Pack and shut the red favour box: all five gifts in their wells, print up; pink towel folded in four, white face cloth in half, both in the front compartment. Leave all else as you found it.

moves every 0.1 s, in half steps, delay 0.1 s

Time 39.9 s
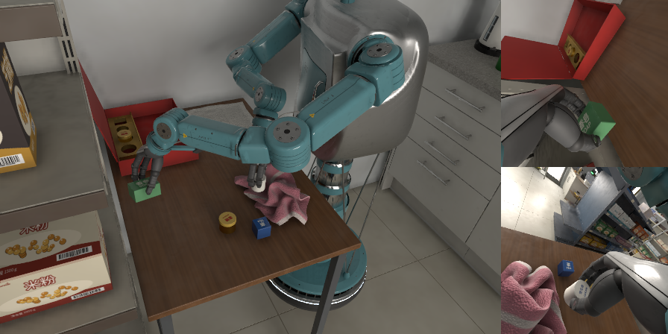C539 R511677458500600500467500406033t515522624i521569626m504570625e499636549 L433677450476589461558481421045t514484625i521425625m504424625e523621419

B505487481
B509475463
B512464449
L497498509 B513459444
B512463450
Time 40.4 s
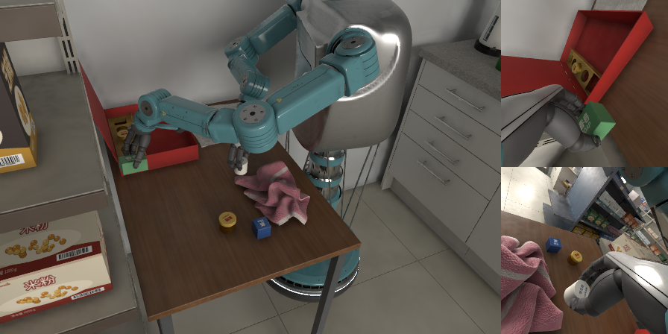C539 R496677479500600500455500410032t515522624i521569626m504570625e497636569 L418677480472589465547481414045t514484625i521425625m504424625e506621436

Lt501486498i500508499 B509473463
B505486481
hold
hold
hold
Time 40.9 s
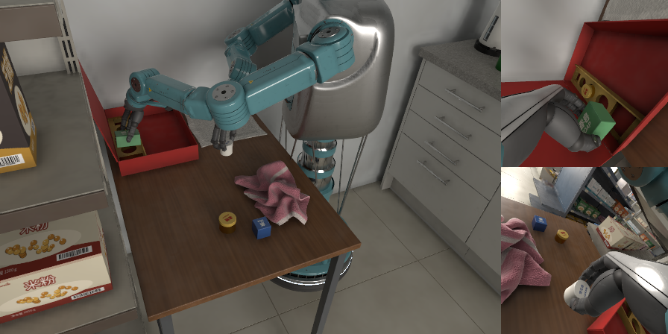C539 R488677496500600500447500415032t515522624i521569626m504570625e496636590 L410677505468589467539481410045t515484625i521424625m504424625e490621458

hold
hold
hold
L511508501
L520520502501500497500
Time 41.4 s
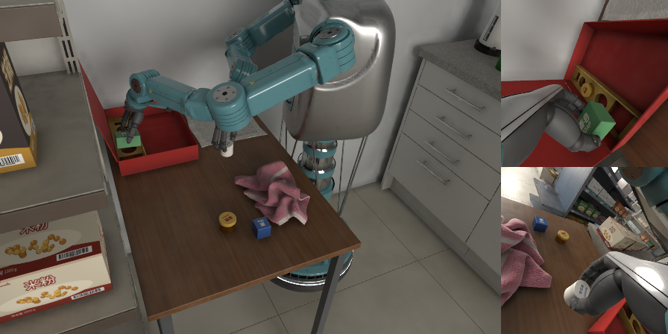C539 R488677496500600500447500415032t515522624i521569626m504570625e496636590 L410677504468589468539481410045t515484625i521424625m504424625e491621457

L516534499
L505544496
Rm501495498 L499546496
L495540497
L496522499
